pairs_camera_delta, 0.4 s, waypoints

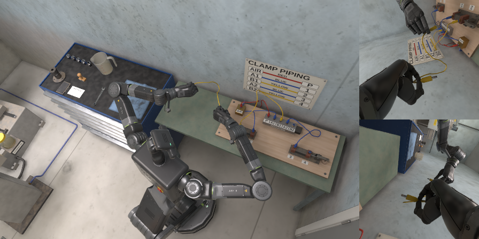R 245 -63 1513, 24 -64 73, -97 -17 18, 0, tips 18 38 106, 19 51 107, 6 45 63, -10 43 56, -22 42 51. L 83 -197 1522, 51 -57 64, -85 -23 47, 0, tips 17 -38 106, 19 -52 109, 7 -45 63, -10 -43 55, -22 -42 51. Base. Camera 1594, -16 -46 -87

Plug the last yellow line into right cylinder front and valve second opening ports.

R: position x=+37 y=+26 z=-69 rotation rx=+4.0 ry=-1.0 rz=+3.5 grip=+1 thumb thumb_x=+3 thumb_y=+21 thumb_z=-15 index index_x=+5 index_y=-20 index_z=-15 middle middle_x=+0 middle_y=+0 middle_z=+1 ring ring_x=+0 ring_y=+0 ring_z=+0 little little_x=+0 little_y=+0 little_z=+0 | L: position x=+17 y=+25 z=+12 rotation rx=+2.2 ry=+2.3 rz=-1.2 thumb thumb_x=+1 thumb_y=-11 thumb_z=-6 index index_x=+3 index_y=+11 index_z=-8 middle middle_x=+0 middle_y=+0 middle_z=+0 ring ring_x=+0 ring_y=+0 ring_z=+0 little little_x=+1 little_y=+1 little_z=+0 | base forward=+0 left=+0 turn_left=+0.0
